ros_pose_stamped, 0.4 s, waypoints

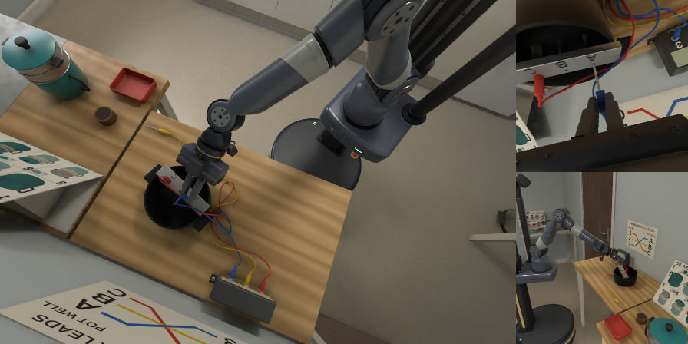R 699 -189 166, 79 12 -60, -15 99 0, 13. Base. Camera 696 -11 751, -27 -14 -95, -67 74 7
pose: {position: {x: 0.6987, y: -0.1886, z: 0.1664}, orientation: {x: -0.068, y: 0.891, z: 0.033, w: 0.447}}
gripper: {position: 0.0127}
base: {forward: 0.0000, left: 0.0000, turn_left: 0.000}

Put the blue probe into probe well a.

pose: {position: {x: 0.6986, y: -0.1882, z: 0.1630}, orientation: {x: -0.068, y: 0.891, z: 0.034, w: 0.447}}
gripper: {position: 0.0000}
base: {forward: 0.0001, left: 0.0000, turn_left: 0.000}
